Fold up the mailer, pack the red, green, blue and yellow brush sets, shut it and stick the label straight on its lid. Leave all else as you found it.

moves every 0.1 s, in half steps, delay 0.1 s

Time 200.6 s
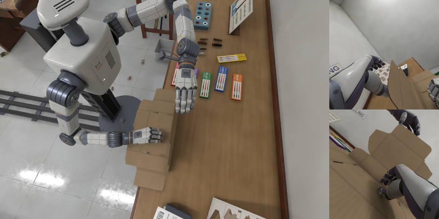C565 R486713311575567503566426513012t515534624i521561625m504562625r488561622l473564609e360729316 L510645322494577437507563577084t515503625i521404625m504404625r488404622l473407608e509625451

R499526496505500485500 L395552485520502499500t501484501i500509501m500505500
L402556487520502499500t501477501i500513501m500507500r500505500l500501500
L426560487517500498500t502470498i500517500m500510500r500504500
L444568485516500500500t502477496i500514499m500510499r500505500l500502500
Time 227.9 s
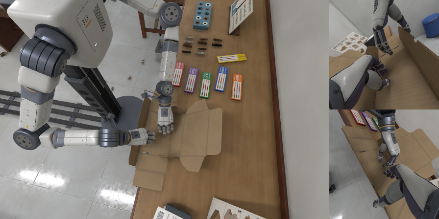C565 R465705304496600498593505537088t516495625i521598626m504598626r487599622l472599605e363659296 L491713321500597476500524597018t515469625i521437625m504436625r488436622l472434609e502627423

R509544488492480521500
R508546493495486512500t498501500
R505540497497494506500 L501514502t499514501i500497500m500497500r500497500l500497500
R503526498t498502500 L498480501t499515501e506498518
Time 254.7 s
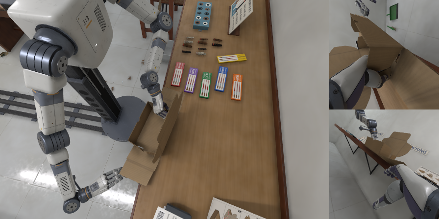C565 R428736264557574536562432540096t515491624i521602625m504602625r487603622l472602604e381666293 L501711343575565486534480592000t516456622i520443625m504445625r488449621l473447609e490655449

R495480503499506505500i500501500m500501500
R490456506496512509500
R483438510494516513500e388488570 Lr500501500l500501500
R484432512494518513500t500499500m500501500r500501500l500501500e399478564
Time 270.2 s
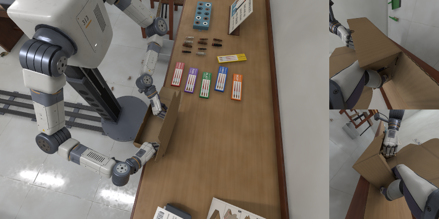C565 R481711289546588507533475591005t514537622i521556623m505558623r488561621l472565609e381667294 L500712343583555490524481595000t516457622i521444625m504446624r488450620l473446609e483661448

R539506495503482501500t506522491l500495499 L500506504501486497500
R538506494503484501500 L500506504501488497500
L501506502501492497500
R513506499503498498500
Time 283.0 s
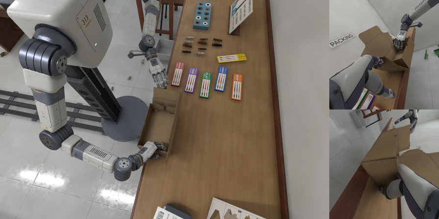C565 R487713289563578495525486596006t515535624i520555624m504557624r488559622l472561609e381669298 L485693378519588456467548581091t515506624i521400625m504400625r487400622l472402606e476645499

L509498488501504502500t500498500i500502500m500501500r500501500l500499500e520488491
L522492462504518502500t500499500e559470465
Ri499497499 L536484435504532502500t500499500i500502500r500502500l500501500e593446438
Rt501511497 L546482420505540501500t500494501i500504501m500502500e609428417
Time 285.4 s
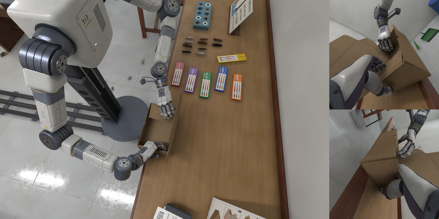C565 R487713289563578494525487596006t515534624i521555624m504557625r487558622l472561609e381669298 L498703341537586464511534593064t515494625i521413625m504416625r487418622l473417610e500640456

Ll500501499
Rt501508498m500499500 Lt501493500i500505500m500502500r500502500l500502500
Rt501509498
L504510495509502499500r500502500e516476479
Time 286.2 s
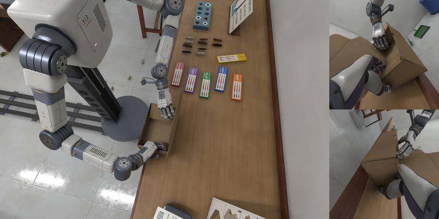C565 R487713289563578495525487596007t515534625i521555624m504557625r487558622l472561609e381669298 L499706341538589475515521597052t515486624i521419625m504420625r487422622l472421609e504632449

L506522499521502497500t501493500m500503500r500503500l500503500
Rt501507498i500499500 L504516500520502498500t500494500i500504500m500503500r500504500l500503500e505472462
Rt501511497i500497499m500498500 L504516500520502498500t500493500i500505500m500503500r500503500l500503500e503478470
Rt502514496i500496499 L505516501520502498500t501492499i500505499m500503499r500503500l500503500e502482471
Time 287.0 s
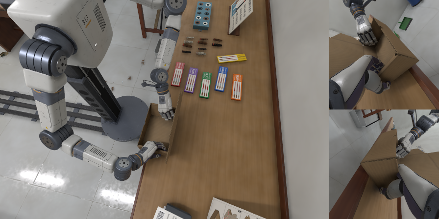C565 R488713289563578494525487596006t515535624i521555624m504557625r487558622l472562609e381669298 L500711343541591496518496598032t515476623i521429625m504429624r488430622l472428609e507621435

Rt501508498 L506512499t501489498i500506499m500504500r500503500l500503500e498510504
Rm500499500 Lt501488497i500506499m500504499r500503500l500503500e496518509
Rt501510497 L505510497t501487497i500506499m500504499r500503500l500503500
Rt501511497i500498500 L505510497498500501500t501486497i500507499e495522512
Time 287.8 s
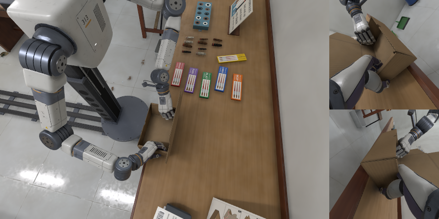C565 R488713289563578494525487596006t515534624i521555625m504557625r487558622l472562609e381669298 L501712344541591497519494598024t515472623i521433624m504434624r488436622l472434609e506625437

Rt501507498 L509512504481500504500
Rt501508498 L509512507474500506500t502479494i500511497
Rt501510497 L510512508469500507500
L509510507469500507500t503478493i499514496m500508498r500505498l500502500
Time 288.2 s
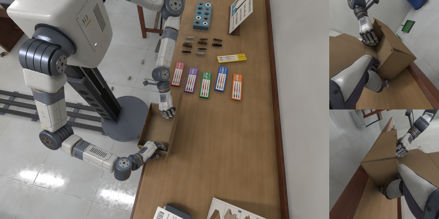C565 R488713289563578494525487596007t515534624i521555624m504557625r487558622l472562609e381669298 L501712344539591486519507598021t514469623i521433625m504434625r487435622l472434609e505630444

L509510507469500507500
L509510504477498504500t505479493i499515496m500510497
L508508502488498503500t505479493m501509496r501507498l501502500
L508508498t505480493i500511496
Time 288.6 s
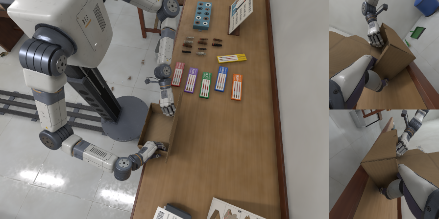C565 R488713289563578494525487596006t515534624i521555624m504557625r487558622l472562609e381669298 L501712346536589471519524595013t513465622i521438624m504437625r487435622l472434609e499641456

Lr501507498l500504499
Lt505480492m500506497l500505499
Lt505479492
Lr500506498
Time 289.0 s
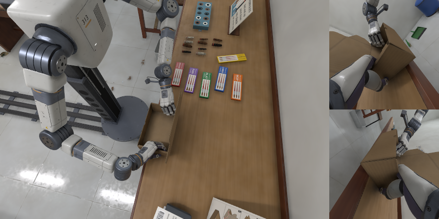C565 R488713289563578494525487596006t515534624i521555624m504557625r487558622l472562609e381669298 L501712346536588470519524595008t514463621i521441623m505439623r488438621l472435609e499642457

Lt505480492
Lr500506498
hold
Ll500505499
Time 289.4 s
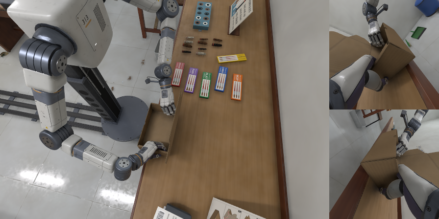C565 R488713289563578494525487596006t515534624i521555624m504557625r487558622l472562609e381669298 L501712346536588470519524595006t514462621i521443623m505440623r487438621l472435609e499642458

Lr501506498
L502502496500500500500i499505498
Lt505482493
L504504495t506479492i500508498m500507498
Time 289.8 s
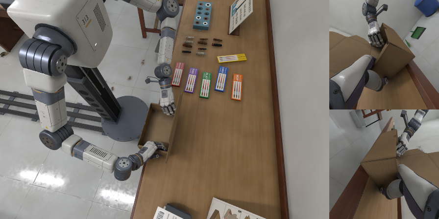C565 R488713289563578494525487596006t515534624i521555624m504557625r487558622l472562609e381669298 L501712346536588471520524595005t515462621i520443622m505441623r488439621l472435609e499641458

Lr500506498
hold
L502502496500500500500
Lt505478491r501507497
Ll499505499
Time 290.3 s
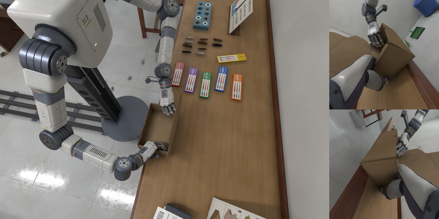C565 R488713289563578495525487596006t515534624i521555624m504557625r487558622l472562609e381669298 L501712346536588471521523595005t515462622i521444623m504441623r487439621l472436609e499641457

Lt505479491
L502502496500500500500m500507497
Ll500505499
hold
Ll500505499
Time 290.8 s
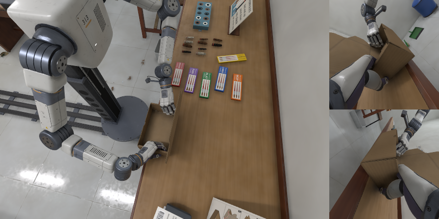C565 R488713289563578495525487596006t515535624i521555624m504557625r487559622l472562609e381669298 L501712346536589471522522595005t515462622i521444623m504442623r488440621l472436609e500639457

hold
L506506494498496501500i499507497
L507508491498494501500t505480492i499506498
Lt505482493i499505498m500506497r500506498
L505508492502496499500t504486495i500503499m500504498r500505498l500504499
L506508494503496498500t504490498i500500501m500503499l500503500
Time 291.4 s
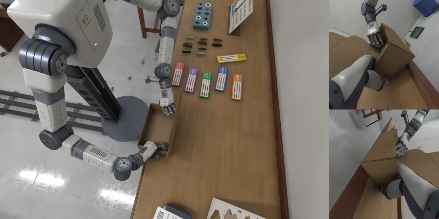C565 R488713289563578494525487596006t515534624i521555624m504557625r487559622l472562609e381669298 L501712346536589472520522595005t515463622i521444623m504442623r488440621l472437609e500640456

L506506494504496495500t503493498i500497501m500502499l500504499
L503506494502496483500t503495499i500497501m500501500r501504499
L503506494502494471500t502497499i500500499m500499500r500502499l500503500
L500504496501492462500l500502500
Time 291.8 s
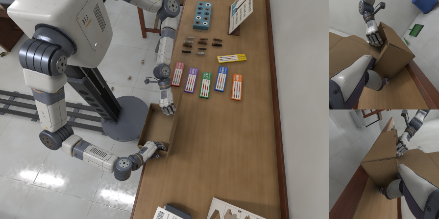C565 R488713289563578495525487596006t515534624i521555624m504557625r487558622l472562609e381669298 L501712346541588475520519596007t515464623i521441624m504442623r488440621l472437609e500641455

L500502496501492462500r500502499
L500510496501494474500t500489497i500502500m500502500r500501500
L502520496t500487496i500504500m500503500
L502528496t500486496i500504499
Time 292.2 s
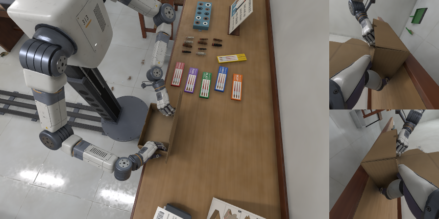C565 R488713289563578495525487596006t515534624i521555624m504557625r487559622l472562609e381669298 L502712346560577478519513597008t517464623i521443623m504441624r487440621l472438609e494649456

L502534496499500498500t501488496i500502499
L503534498t501491498i500501500m500501500l501501500
L503532498t501493498i500499500
Lt502494498m501500500
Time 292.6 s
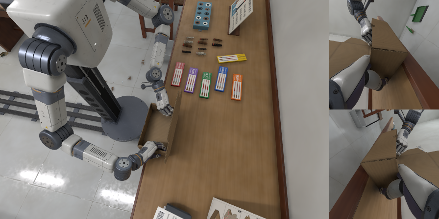C565 R488713289563578494525487596006t515534624i521555624m504557625r487558622l472562609e381669298 L502713346560577478518514597006t514464623i521444623m504442624r487440621l472438609e493651456

Lt502495499i500498500m500499500
Ri499498500 Lt502496499i500498501
hold
L504528500t503494498
R500518500 L504524500t503488497i500504499m500502500
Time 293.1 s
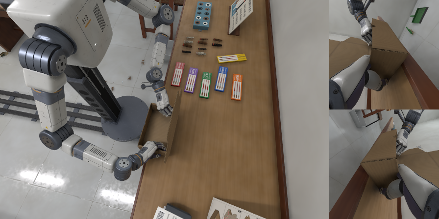C565 R488713289563578494525487596006t514534624i520555624m504557625r487558622l472562609e381669298 L501713345559578478518514597010t513466623i521442624m504441624r487440621l472438609e493650455

R503512501t501509497i500499499 L504516500t504482494i500507498m500504499r500502500l500501500
R503504501t501508498 L504510500t505473489i499511496m501506498r501503499l500502500
R503496501 L503502498t505473488i499509496m501505497e498502501
R511494498t501509497 L514498496i499509496m500506497
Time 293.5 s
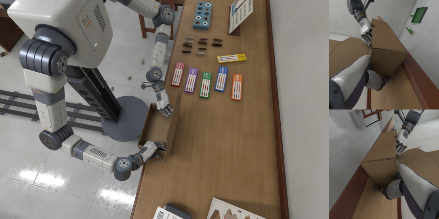C565 R488713289563578495525487596007t515534624i520555624m504557625r487558622l472562609e381669298 L502713346559578478518513597005t514464623i521445623m504443624r488441621l472438609e493650456

R529496494t501510497 L533500492t504475490m500506498l500503499
R546498491 L548502490t504477491i500508497m500505498
R553498492 L554502489t504479492i500507497r500502499
R555500491t500511497 L556504488t504481493i500506498m500504498l500502500
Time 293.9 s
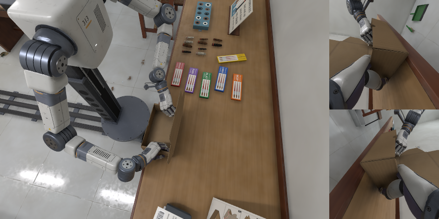C565 R493712288564576495524486596007t515534624i520555624m504557625r487558622l472562609e384670297 L507712344561576478519513597005t514464623i520445624m504443624r488441621l472439609e495648455

R555502491 L556504488t503483494i500505498r500501500
R543500493t500506499i500499500r500499500 L545506490t503484495i500504499m500503499
R523498496t500500499i500501500m500501500r500499500 L526510494
Rt500498500i500502500m500502500r500502500l500502500 L508512498t503483494i500505498r500502499
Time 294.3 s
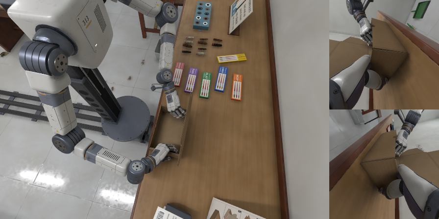C565 R502712286564576495524486596008t515533625i520555624m504557625r487558622l472562609e394671295 L516713342561576478519513597006t514464624i521445624m504443625r488440621l472439610e497645452

R502498499501502497500m500503500r500503500l500501500 L503514501
R501498497 L503518501l501503499
R501498497500502500500t500498499i500503500m500503500r500503500l500502500 L503520501t502483493m500504498
R502500496500502500500i500502500 L503520501t502482493i499506498
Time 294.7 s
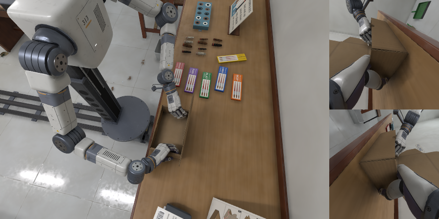C565 R503711286565576494525486596012t515531625i520557624m504560625r487561622l472563609e394671295 L517713342560577478519513597005t514464624i521445624m504443625r488440621l473439610e497645452

R503502498t500499500i500502500m500503500r500503500 Lt503481492l500502499
Ri500503501 L503520501t504479492i499507497m501505498
Rr500501500
Ri500503501l500501500 Ll500501500
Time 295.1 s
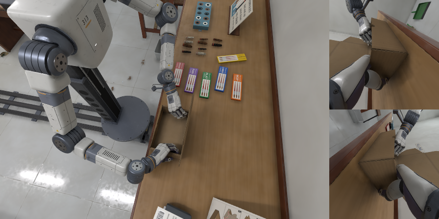C565 R503711286565576494526486596017t515530624i520560625m504563625r487564622l473565609e394671295 L517713342559577478519513597005t513464623i520445624m504443624r488440621l473439609e497645451

hold
hold
R503504498
R505504497
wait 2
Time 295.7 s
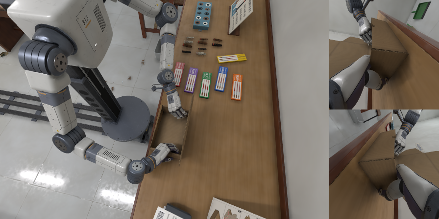C565 R503711286565576494526486596018t515530625i520563625m504563625r487564622l473566609e394671295 L517713342559577478518513597005t514464623i520445624m505443624r488440621l472438609e497645451

hold
R499476498501498513500t500498500i501503500m500503500r500503500l500503500
R495450499502498527500t500496500i501505500m500505500r500504500l500504500
R492430498503498537500i500504500
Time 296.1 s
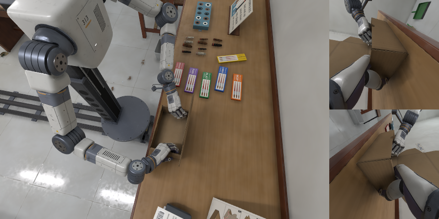C565 R502708286562579494526487596020t515529625i521564625m504564625r487566622l473567609e395670294 L517713342559577478518513597005t514464623i520445624m505443624r488440621l472438609e497645451

R488432500506496541500
R484432500508496542500
R480436498512498540500t500502499r500498500l500498500
R481450479521506527500t500507499i500498500
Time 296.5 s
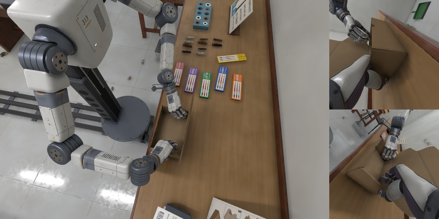C565 R498695286539592499527490596026t515526625i521567625m504568625r487568622l473570609e399662283 L517713342559577478518513597005t514464623i520445624m505443624r488440621l472438609e497645451

R482464457530514512500t500504500i500496500m500496500r500496500l500496500
R483478443536520502500
R482484438537522497500t500502500i500496500m500496500r500496500l500496500
R485486439536524495500t500502500i500497500m500496500
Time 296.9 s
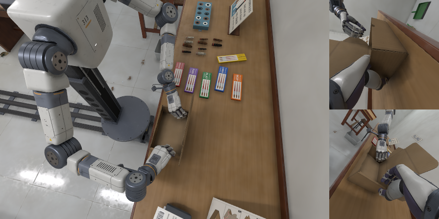C565 R494688279532594514536474590018t515531624i521563625m504564625r487564622l473566609e400659279 L517713342559577478518513597005t514464623i520445624m505443624r488440621l472438609e497645451

R489488439536524495500t500506498i500497499m500499500r500496500l500496500
R501486439535524493500t500503500i500497500m500496500
R518488440534524494500t500505499i500497500m500499500r500496500l500496500
R553488448532522495500t501514496i500492498m500496499
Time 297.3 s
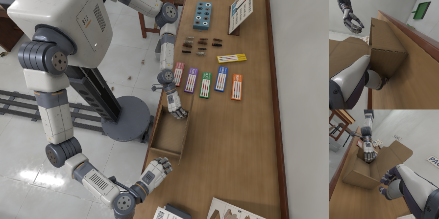C565 R492685268540587530548452574010t515535624i521560625m504561625r487560622l473561609e399660280 L517713342559577478518514597005t514464623i520445624m505443624r488440621l472438609e497645451

R587490455530520496500t500502501i500496500m500496500r500497500l500497500
R613490459530518496500
R613490463526518496500t500496501i500501500m500501500
R576494476515512498500t501507497i500496498m500498499
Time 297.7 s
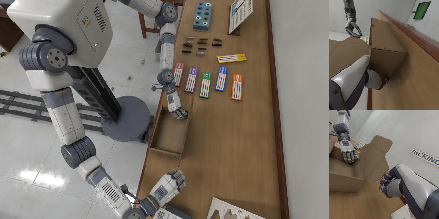C565 R509682260547578542555437555002t515539624i521555625m504557625r487556622l473558609e415658279 L517713342559577478518513597005t514464623i520445624m505443624r488440621l472438609e497645451

R535500489t500499500i500501500m500501500
Rt500504499i500499500m500499500
Rt501510496i500495498m500497499
Rt502519492i499490496m500495498
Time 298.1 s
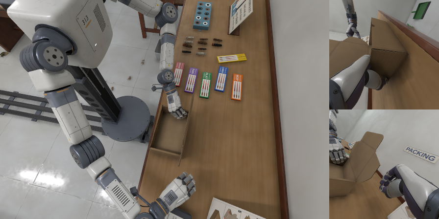C565 R515681258549575544556434550000t516542623i521554624m504557624r487556622l473558609e424655279 L517713342559577478518513597005t514464623i520445624m505443625r488440621l472438609e497645451

R506504515t502515494i499492497
R510504541t501505499i500496499m500500501
R498504555500502500500t500495501i501500500m500503501
R469504546t500495501m500502501
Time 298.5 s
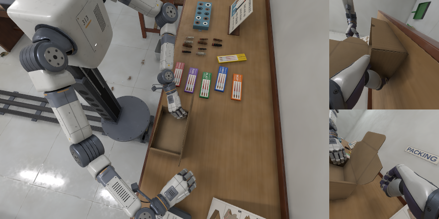C565 R516681263549576543556435550000t515546622i521555625m504554624r487556622l473558609e423657280 L517713342559577478518513597005t514464623i520445624m505443625r488440621l472438609e497645451

R446508534t500493502i500501501m500501501
R436512529503500501500t500495502
R443512538t500497502i500500501
R453510551
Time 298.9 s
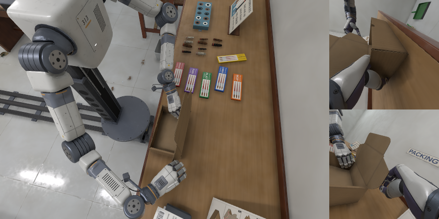C565 R506682270550576543557434550002t514538624i521556626m504556625r487556622l473558609e410664285 L517713342559577478519514597005t514463623i520445624m505443625r488440621l472438609e497645451

R473504565t501503499i500498499m500499500
R496500572t501507498i500498499m500498499
R509498546t501500500i500503501m500500501
R508500493i500505502m500501501
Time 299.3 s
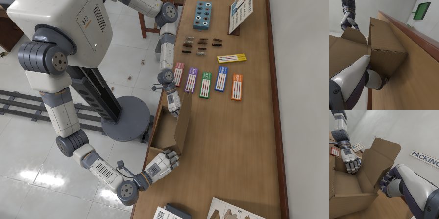C565 R501682282550575543557434549000t515541624i521551624m504555625r487556622l473558609e400669291 L517713342559577477519514597005t514463623i520445624m505443625r488440621l472438609e497645452

R507502449500500500500t500497501i500506502
R509502429498502501500i500505501
R497498428496510505500t500496500i500507500m500503499r500503500l500503500
R468492430491520512500t500497500i500504500e459478473
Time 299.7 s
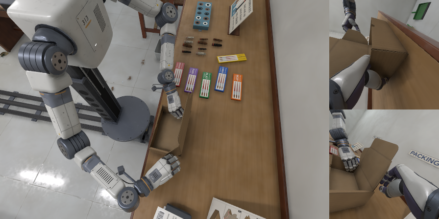C565 R502682274550576542558435549004t515538625i521557626m504556626r487556622l473558609e403667289 L517713342559577478519514597005t514463623i520445624m505443625r488440621l472438609e497645452

R457492446491522512500i500501500m500502500
R471494471493514509500i500498500
R491500489
hold
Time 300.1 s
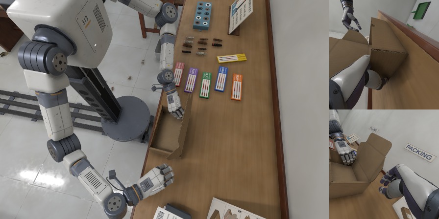C565 R495680265549581533567441545008t515535624i521559626m504558625r487559622l473561609e396664285 L517713342559577478519513597005t514463623i520445624m505443625r488440621l472438609e497645451

hold
R496500500499502503500i500501500m500501500l500501500 L503516501t504483493i500505498m500504498
R486498499499506505500t500499500r500501500 L503510498t502489496i500503499m500503499r500501500
R481496500497508506500 L503506498t501496499i500501500m500501500l500501500
